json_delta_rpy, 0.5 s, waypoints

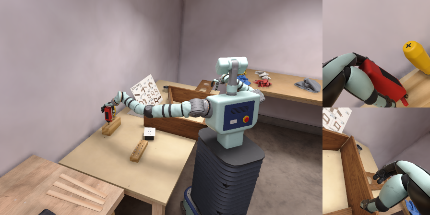R 540 -219 1013, 26 0 -97, 97 0 26, 48, tips 13 9 104, 18 70 106, 3 70 105. L 582 706 901, 8 13 -99, -58 -80 -15, 72, tips 13 3 104, 18 -81 105, 4 -81 105. Base. Camera -984 929 1787, 81 -35 -47, -37 -93 4

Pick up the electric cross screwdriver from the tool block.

{"right": {"position": {"x": 0.1, "y": -0.1, "z": -0.1}, "rotation": {"roll": 0.1, "pitch": 0.0, "yaw": 0.0}, "thumb": {"thumb_x": 0.4, "thumb_y": 0.4, "thumb_z": -0.3}, "index": {"index_x": 0.0, "index_y": 0.5, "index_z": -0.2}, "middle": {"middle_x": 0.0, "middle_y": 0.1, "middle_z": 0.0}}, "left": {"position": {"x": 0.0, "y": 0.3, "z": 0.0}, "grip": 0.71, "thumb": {"thumb_x": 0.2, "thumb_y": -7.9, "thumb_z": 0.1}, "index": {"index_x": -0.1, "index_y": 9.0, "index_z": 0.0}, "middle": {"middle_x": 0.0, "middle_y": 7.5, "middle_z": 0.0}}, "base": {"forward": 0.1, "left": 0.2, "turn_left": 0.0}}
